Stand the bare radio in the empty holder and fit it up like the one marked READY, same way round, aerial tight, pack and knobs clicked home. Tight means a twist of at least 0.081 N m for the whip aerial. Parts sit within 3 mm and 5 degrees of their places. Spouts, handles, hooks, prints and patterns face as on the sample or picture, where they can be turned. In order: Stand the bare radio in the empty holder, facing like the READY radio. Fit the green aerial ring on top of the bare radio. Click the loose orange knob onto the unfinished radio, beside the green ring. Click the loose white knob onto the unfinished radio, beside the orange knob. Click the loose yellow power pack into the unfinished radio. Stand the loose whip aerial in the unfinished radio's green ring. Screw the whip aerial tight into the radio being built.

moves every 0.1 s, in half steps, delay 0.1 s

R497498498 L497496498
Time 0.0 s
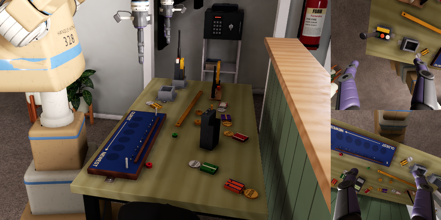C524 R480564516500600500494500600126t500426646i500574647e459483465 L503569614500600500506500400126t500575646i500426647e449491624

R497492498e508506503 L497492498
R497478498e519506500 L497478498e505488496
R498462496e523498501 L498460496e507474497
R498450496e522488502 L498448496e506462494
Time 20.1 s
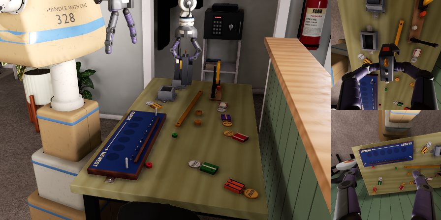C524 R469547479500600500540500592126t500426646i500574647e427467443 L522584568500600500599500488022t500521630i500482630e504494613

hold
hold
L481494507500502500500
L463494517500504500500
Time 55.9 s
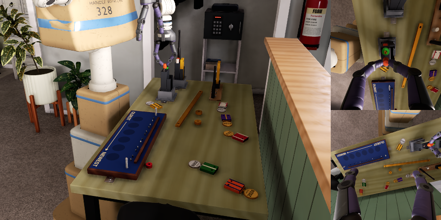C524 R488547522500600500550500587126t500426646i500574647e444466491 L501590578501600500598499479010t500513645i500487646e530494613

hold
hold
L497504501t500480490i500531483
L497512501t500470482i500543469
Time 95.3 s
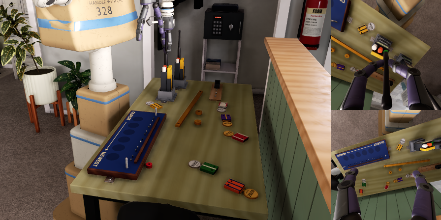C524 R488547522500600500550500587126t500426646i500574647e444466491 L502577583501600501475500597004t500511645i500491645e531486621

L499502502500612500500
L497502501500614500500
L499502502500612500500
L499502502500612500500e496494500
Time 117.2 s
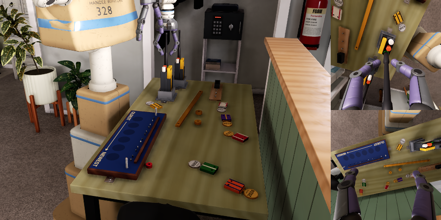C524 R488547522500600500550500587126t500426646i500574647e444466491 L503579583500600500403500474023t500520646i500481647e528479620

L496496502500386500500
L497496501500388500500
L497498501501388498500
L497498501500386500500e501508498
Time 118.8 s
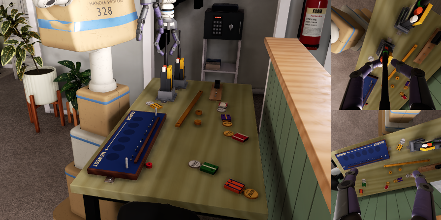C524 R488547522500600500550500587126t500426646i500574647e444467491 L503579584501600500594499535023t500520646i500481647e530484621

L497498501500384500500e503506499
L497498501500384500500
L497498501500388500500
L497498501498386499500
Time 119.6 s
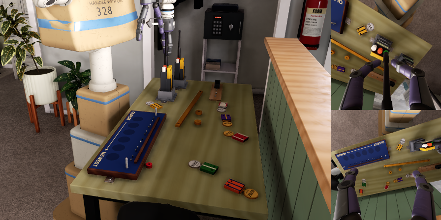C524 R488547522500600500550500587126t500426646i500574647e444466491 L503579583500600500464500593023t500520646i500481647e532487621

hold
L496498502500500500500
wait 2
Lt500496500i500505500
hold
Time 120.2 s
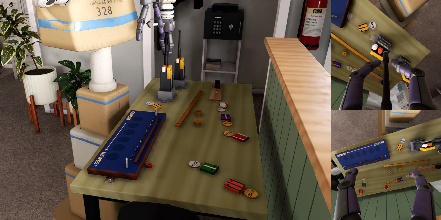C524 R488547522500600500550500587126t500426646i500574647e444466491 L502579583500600500459500591023t500520646i500481647e532487621

Lt500496500i500505500
Lt500496500i500505500
Lt500496500i500505500
Lt500501500i500502500
Lt500489495i500518491
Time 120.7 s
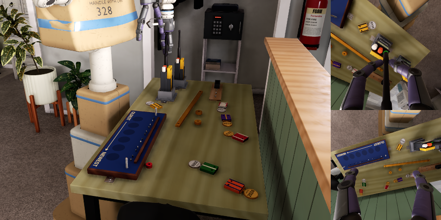C524 R488547522500600500550500587126t500426646i500574647e444466491 L502579583500600500459500591010t500514645i500488647e532487621

Lt500477488i500534479
Lt500468480i500544466
L498496503500502500500t500470481i500542468
L496496502500510500500t500470481i500542468
L496496502500532500500
L496496502500556500500t500471482
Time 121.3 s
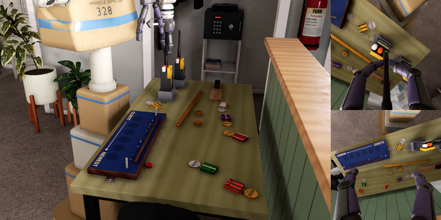C524 R488547522500600500550500587126t500426646i500574647e444466491 L502579584500600500462500592006t500512644i500489645e532487621

L499496502500582500500e496488502
L499496502500598500500
L497496501500604500500
L496496502500606500500
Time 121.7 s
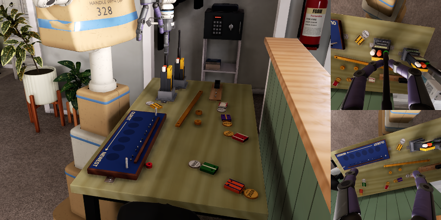C524 R488547522500600500550500587126t500426646i500574647e444466491 L502579584500600500514500599006t500512644i500489645e531486621

L499496502501608498500
L499496502501606498500
L497496501500606500500e496492500
L496496502502606501500
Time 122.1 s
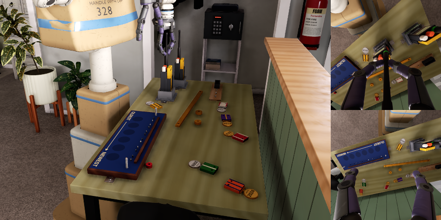C524 R488547522500600500550500587126t500426646i500574647e444466491 L502579584500600500579500562006t500512644i500489645e531485621

L498496503501608498500
L499496502500606500500
L497496501500608500500e497492501
L497496501500610500500
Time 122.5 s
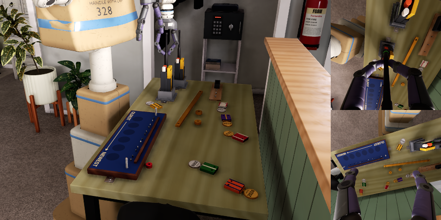C524 R488547522500600500550500587126t500426646i500574647e444466491 L502579584500600500600500491006t500512644i500489645e531484621

L499496502501608498500
L497496501500606500500
L497496501500606500500e497492501
L497496501500606500500
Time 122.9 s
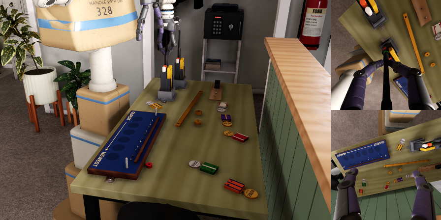C524 R488547522500600500550500587126t500426646i500574647e444466491 L502579584500600501565500424006t500512644i500489645e530483621

L499496502500606500500
L499496502500608500500
L497496501500608500500e497492501
L497496501500608500500
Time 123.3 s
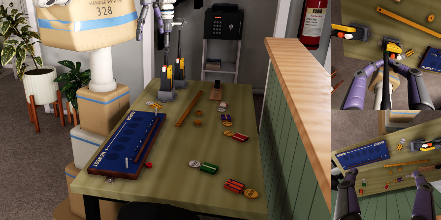C524 R488547522500600500550500587126t500426646i500574647e444466491 L502579584500600501495501400006t500512644i500489645e529482621

L497496501500606500500
L497496501500608500500
L496496502500608500500e498490503
L498496503500600500500
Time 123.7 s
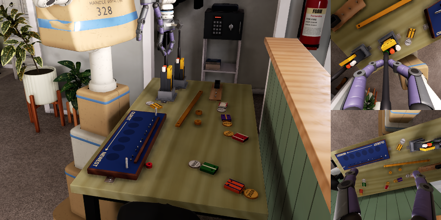C524 R488547522500600500550500587126t500426646i500574647e444466491 L502579584500600501427501431006t500512644i500489645e529481620

L497496501500566500500
hold
hold
hold
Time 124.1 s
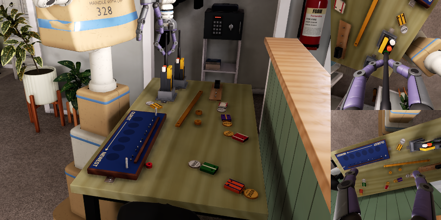C524 R488547522500600500550500587126t500426646i500574647e444466491 L502580584501600501404501473006t500512644i500489645e528480620

L499496502499544502500
L499496502500582500500
L497496501500566500500
L497496501500526500500
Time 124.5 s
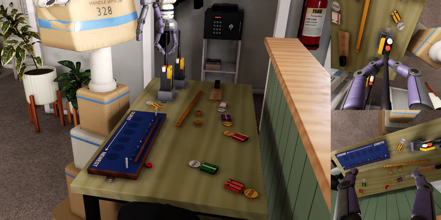C524 R488547522500600500550500587126t500426646i500574647e444466491 L502580584500600500400500501006t500512644i500489645e528480620

hold
L496496502500500500500
L496496502500506500500
L497496501500532500500e496494500
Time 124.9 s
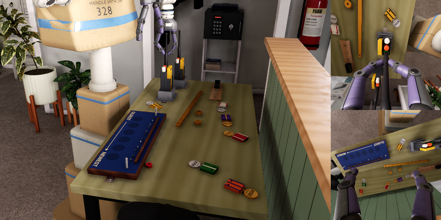C524 R488547522500600500550500587126t500426646i500574647e444466491 L502580584500600500401500513006t500512644i500489645e528480620

L497496501500554500500
L497496501500542500500
L499496502500516500500
hold
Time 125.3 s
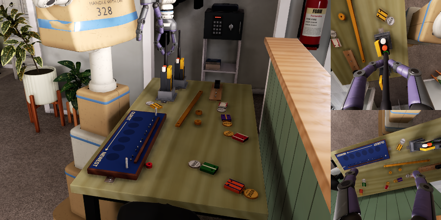C524 R488547522500600500550500587126t500426646i500574647e444466491 L502580584500600500408500538006t500512644i500489645e527479620

L497496501500500500500
L497496501500506500500
L497496501500532500500
L497496501500554500500
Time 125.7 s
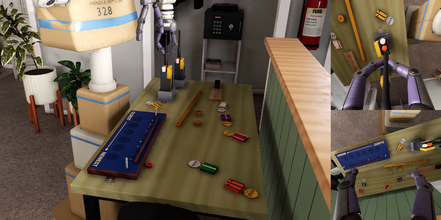C524 R488547522500600500550500587126t500426646i500574647e444466491 L502580584500600500409500541006t500512644i500489645e527479620

L497496501500542500500
L497496501500518500500
hold
hold
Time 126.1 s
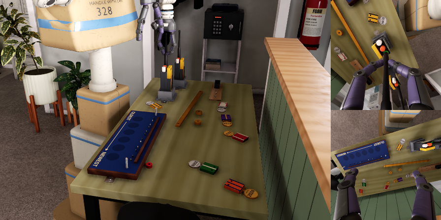C524 R488547522500600500550500587126t500426646i500574647e444466491 L502580584500600500423500564006t500512644i500489645e527478620

Lt500477487i500534478
Lt500492497i500513495
Lt500501500i500499500
Lt500503500i500497500
Lt500504500i500496500
L499498502
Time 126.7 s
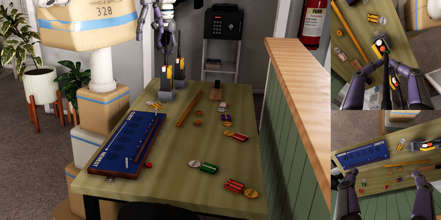C524 R488547522500600500550500587126t500426646i500574647e444466491 L502579584500600500423500564012t500515645i500486646e527478620

Lt500501500i500497500
Lt500501500i500497500
L496498502500496500500t500502501i500497501
L496498502500472500500
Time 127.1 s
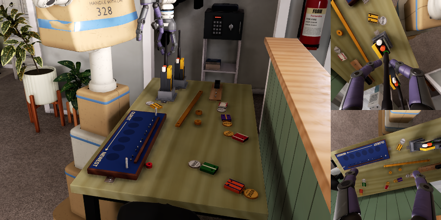C524 R488547522500600500550500587126t500426646i500574647e444466491 L502579584500600500423500563018t500518645i500483646e527478620

L497498501500444500500t500502501
L497498501500416500500i500499500e500498500
L499498502500396500500
L499496502501388498500
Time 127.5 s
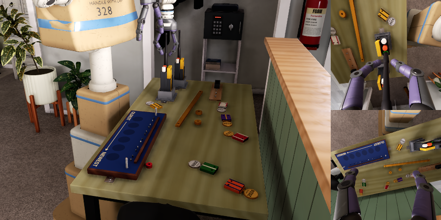C524 R488547522500600500550500587126t500426646i500574647e444466491 L502580584500600500403500522022t500520646i500481647e527479620

L497496501501394498500
L497498501498430499500
L497498501498472499500
hold
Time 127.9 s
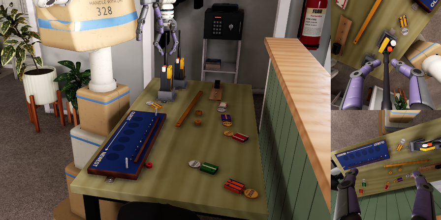C524 R488547522500600500550500587126t500426646i500574647e444466491 L502579584500600500407500463022t500520646i500481647e528480620

hold
Lt500495500i500505500
hold
Lt500495500i500505500
Lt500495500i500506500
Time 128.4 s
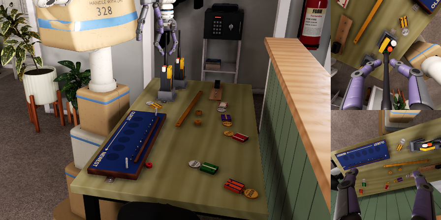C524 R488547522500600500550500587126t500426646i500574647e444466491 L502579584501600500407501463016t500516646i500484647e528480620

Lt500499500i500505500
Lt500499499i500502499
Lt500486494i500519491
Lt500473486i500535478
Lt500466479i500544467
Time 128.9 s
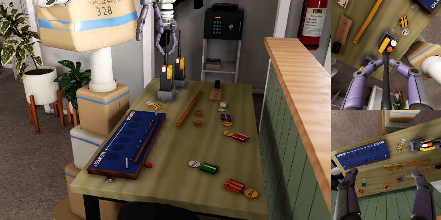C524 R488547522500600500550500587126t500426646i500574647e444466491 L502579584501600500407501463009t500514646i500488647e528480620

L496498502500502500500t500468479
L496500502500508500500i500544467
L496498502500530500500t500469480
L499498502500554500500
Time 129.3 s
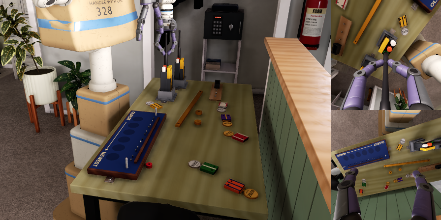C524 R488547522500600500550500587126t500426646i500574647e444466491 L502579584501600500406501467006t500511645i500489646e528480620

L499498502500564500500
L497498501500562500500
L497498501500562500500e497494498
L499498502502556501500
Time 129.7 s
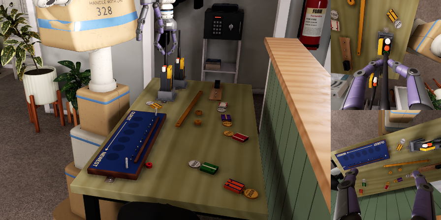C524 R488547522500600500550500587126t500426646i500574647e444466491 L502579584501600500401501511006t500511645i500489646e528480620

L498498503502534501500
L498498503500514500500
hold
hold
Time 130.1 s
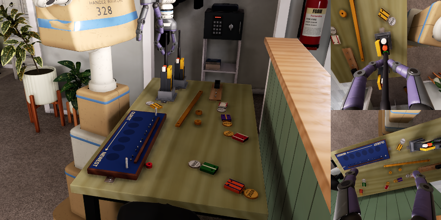C524 R488547522500600500550500587126t500426646i500574647e444466491 L502579584501600500405500531006t500511645i500489646e527478620

L497498501500530500500
L497498501500556500500
L499498502500546500500
hold
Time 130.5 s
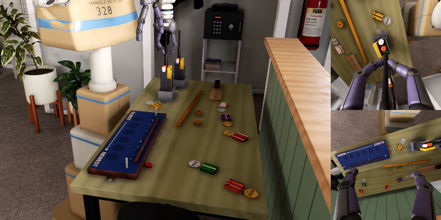C524 R488547522500600500550500587126t500426646i500574647e444466491 L502579584501600500415501553006t500511645i500489646e527478620

hold
hold
hold
L497498501502524501500
L497498501502546501500
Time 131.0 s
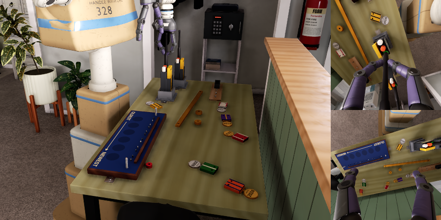C524 R488547522500600500550500587126t500426646i500574647e444466491 L502579584501600500418500557006t500511645i500489646e527478620

L496498502500536500500
L498498503500514500500
L499498502
L499498502500500500500
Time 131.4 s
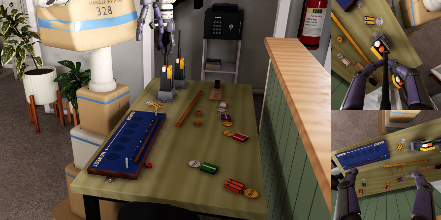C524 R488547522500600500550500587126t500426646i500574647e444466491 L502579584500600500432500573006t500511645i500489646e527478620

Lt500476487i500536477
Lt500491496i500514494
Lt500501500i500499500
Lt500503500i500497500
Lt500504500i500496500
Lt500506500i500493500
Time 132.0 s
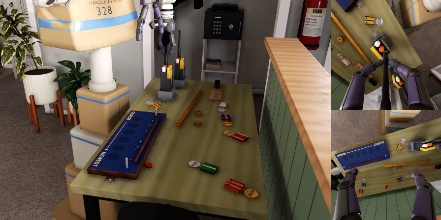C524 R488547522500600500550500587126t500426646i500574647e444466491 L502579584500600500432500573012t500514646i500486646e527478620

Lt500506500
Lt500503500i500496500
L497498501500496500500i500499500
L497498501500472500500e498498499
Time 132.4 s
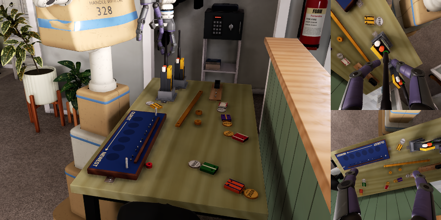C524 R488547522500600500550500587126t500426646i500574647e444466491 L502579584500600500432500573023t500520646i500480646e527478620

L497498501500446500500
L497498501500426500500
L497498501498418499500
L497496501498412499500
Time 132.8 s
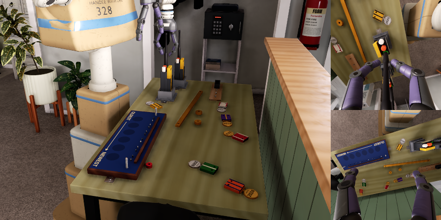C524 R488547522500600500550500587126t500426646i500574647e444466491 L502580584500600501408500540023t500520646i500480646e527478620

L496498502500412500500
L496498502500410500500e500502500
L499498502500418500500
L499496502500446500500
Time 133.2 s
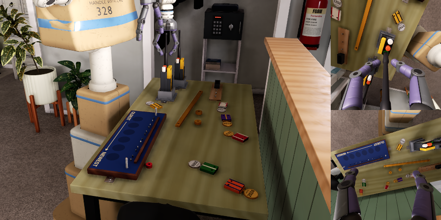C524 R488547522500600500550500587126t500426646i500574647e444466491 L502580584500600500402500478023t500520646i500480646e528480620

L497498501500478500500
hold
hold
Lt500496500i500505500
hold
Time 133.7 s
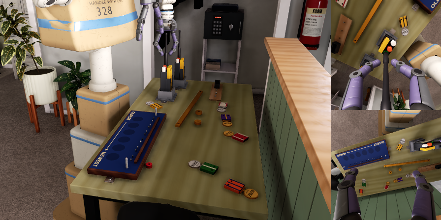C524 R488547522500600500550500587126t500426646i500574647e444466491 L502580584500600500407500463023t500520646i500480646e528480620

Lt500496500
Lt500496500i500505500
Lt500496500i500505500
Lt500496500i500505500
Lt500495498i500509496
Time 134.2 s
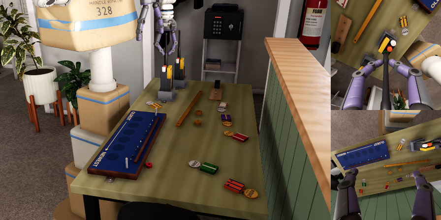C524 R488547522500600500550500587126t500426646i500574647e444466491 L502580584500600500407500463011t500514646i500486647e528480620

Lt500482491i500527485
Lt500472483i500541471
Lt500469480i500543467
Li500543468
L497496501500502500500
L497496501500508500500
L497496501500532500500
L497496501500554500500
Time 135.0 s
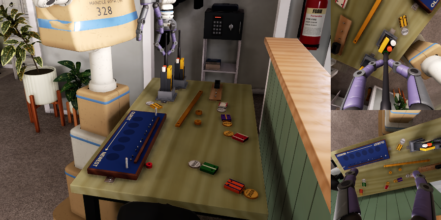C524 R488547522500600500550500587126t500426646i500574647e444466491 L502580584500600500406500465006t500511644i500489645e528480620

L497496501500564500500
L497496501500562500500
L497496501500560500500
L497496501500556500500e497494501
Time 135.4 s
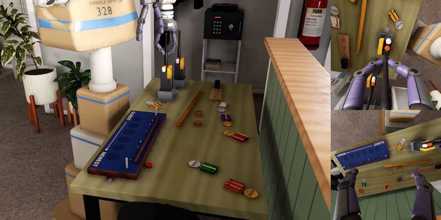C524 R488547522500600500550500587126t500426646i500574647e444466491 L502580584500600500400500505006t500511644i500489645e528480620

L497496501500536500500
hold
hold
hold
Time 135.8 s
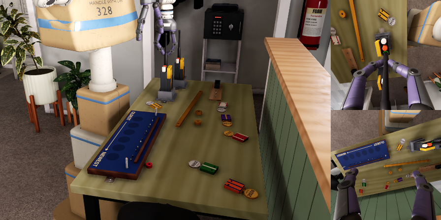C524 R488547522500600500550500587126t500426646i500574647e444466491 L502580583500600500405500532006t500511644i500489645e527479620

hold
L499496502500530500500
L499496502500556500500
L497496501500546500500
hold
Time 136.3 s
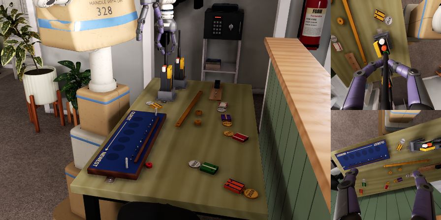C524 R488547522500600500550500587126t500426646i500574647e444466491 L502580584500600500413500549006t500511644i500489645e527479620

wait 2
Lt500484492i500525487
Lt500499500i500501500
Lt500502500i500498500
Lt500504500i500496500
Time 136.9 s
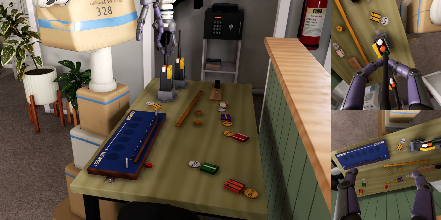C524 R488547522500600500550500587126t500426646i500574647e444466491 L502580583500600500417500556008t500513645i500488646e527478620

Li500497499
hold
Lt500502500i500497500
Lt500502501i500497501
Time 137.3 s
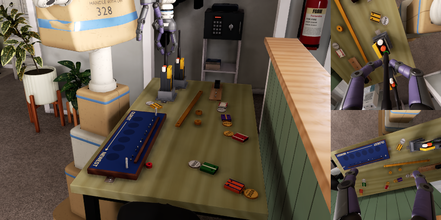C524 R488547522500600500550500587126t500426646i500574647e444466491 L502579583500600500417500556016t500517645i500484645e527478620

L499498502500486500500t500502501i500497501
L499498502500458500500t500502501
L497498501500430500500e502502501
L496498502500406500500t500501500
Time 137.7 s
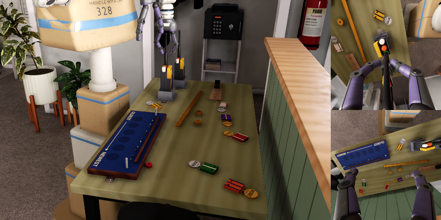C524 R488547522500600500550500587126t500426646i500574647e444466491 L502579583500600500408500540021t500519646i500482646e527479620

L496498502498394499500i500499500
L497498501498392499500
L497498501500392500500e503504499
L499498502500390500500
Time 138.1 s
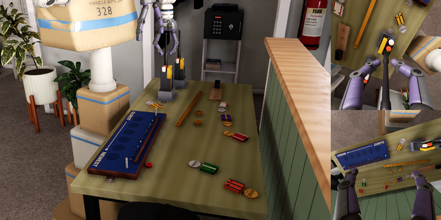C524 R488547522500600500550500587126t500426646i500574647e444466491 L502580583500600500406500467022t500520646i500481646e528480620

L499496502500392500500
L497498501500392500500
L497498501500390500500
L497498501501392498500e501504498
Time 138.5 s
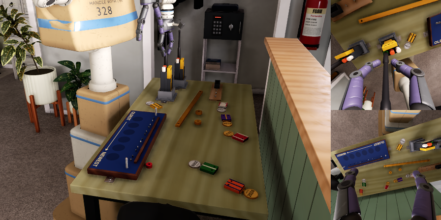C524 R488547522500600500550500587126t500426646i500574647e444466491 L502580583500600500455500410023t500520646i500481646e529481621

L497496501501388498500
L497498501500390500500
L497498501498390499500
L499498502498390499500e501506498
